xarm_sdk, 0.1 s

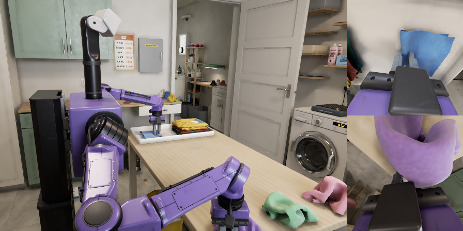R 350 -498 853, 0 -1 -100, 90 -43 1, 19. L 454 461 859, 0 0 -100, -100 5 0, 19. Base. Camera -7 -959 1357, 37 90 -24, 93 -37 2
right.set_servo_cartesian([349.9, -497.8, 853.4, 179.6, 0.3, 64.7])
right.set_gripper_position(169)
left.set_servo_cartesian([453.7, 461.3, 859.2, -179.7, 0.3, -93.0])
left.set_gripper_position(170)
base.move(0.0, 0.0, 0.0)

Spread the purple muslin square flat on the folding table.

right.set_servo_cartesian([354.0, -499.1, 849.3, 180.1, 0.1, 64.6])
right.set_gripper_position(123)
left.set_servo_cartesian([449.7, 461.4, 855.1, -179.8, 0.2, -93.0])
left.set_gripper_position(125)
